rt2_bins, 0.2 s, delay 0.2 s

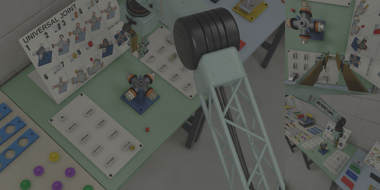R 927 -470 97, 0 0 -100, 100 -2 0, 31. Base. Camera 293 255 1359, 33 -40 -86, -74 -68 3

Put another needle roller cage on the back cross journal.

0 127 147 130 128 128 69 222 128 128 128
